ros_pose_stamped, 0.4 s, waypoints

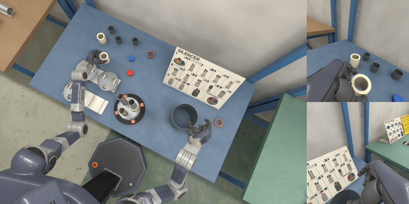R 546 -325 336, 53 37 -77, 57 -82 0, 45, tips 15 6 125, 15 87 126, 6 43 74, -10 40 66, -21 39 59. L 688 359 107, 58 -42 -70, -58 -82 0, 32, tips 15 -13 124, 15 -77 125, 6 -44 65, -9 -41 57, -21 -40 52. Base. Camera 380 -156 1260, 16 8 -98, 46 -89 1
right_pose: {position: {x: 0.5458, y: -0.3249, z: 0.3360}, orientation: {x: -0.896, y: -0.281, z: -0.327, w: 0.104}}
right_gripper: {position: 0.0447}
right_thumb: {thumb_x: 0.0155, thumb_y: 0.0058, thumb_z: 0.1246}
right_index: {index_x: 0.0154, index_y: 0.0873, index_z: 0.1256}
right_middle: {middle_x: 0.0063, middle_y: 0.0435, middle_z: 0.0741}
right_ring: {ring_x: -0.0098, ring_y: 0.0402, ring_z: 0.0661}
right_little: {little_x: -0.0211, little_y: 0.0393, little_z: 0.0594}
left_pose: {position: {x: 0.6878, y: 0.3588, z: 0.1065}, orientation: {x: 0.877, y: -0.280, z: 0.371, w: 0.119}}
left_gripper: {position: 0.0317}
left_thumb: {thumb_x: 0.0147, thumb_y: -0.0133, thumb_z: 0.1242}
left_index: {index_x: 0.0152, index_y: -0.0765, index_z: 0.1253}
left_middle: {middle_x: 0.0063, middle_y: -0.0435, middle_z: 0.0648}
left_ring: {ring_x: -0.0094, ring_y: -0.0407, ring_z: 0.0571}
left_little: {little_x: -0.0211, little_y: -0.0403, little_z: 0.0520}
base: {forward: 0.0000, left: 0.0000, turn_left: 0.000}

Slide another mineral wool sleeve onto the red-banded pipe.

right_pose: {position: {x: 0.5455, y: -0.3249, z: 0.3362}, orientation: {x: -0.896, y: -0.281, z: -0.327, w: 0.104}}
right_gripper: {position: 0.0449}
right_thumb: {thumb_x: 0.0154, thumb_y: 0.0060, thumb_z: 0.1246}
right_index: {index_x: 0.0154, index_y: 0.0875, index_z: 0.1256}
right_middle: {middle_x: 0.0063, middle_y: 0.0433, middle_z: 0.0733}
right_ring: {ring_x: -0.0099, ring_y: 0.0402, ring_z: 0.0659}
right_little: {little_x: -0.0216, little_y: 0.0393, little_z: 0.0596}
left_pose: {position: {x: 0.6452, y: 0.3002, z: 0.1728}, orientation: {x: 0.836, y: -0.387, z: 0.353, w: 0.163}}
left_gripper: {position: 0.0170}
left_thumb: {thumb_x: 0.0153, thumb_y: -0.0286, thumb_z: 0.1223}
left_index: {index_x: 0.0163, index_y: -0.0616, index_z: 0.1233}
left_middle: {middle_x: 0.0063, middle_y: -0.0446, middle_z: 0.0631}
left_ring: {ring_x: -0.0100, ring_y: -0.0433, ring_z: 0.0556}
left_little: {little_x: -0.0211, little_y: -0.0413, little_z: 0.0512}
base: {forward: 0.0001, left: 0.0000, turn_left: 0.000}
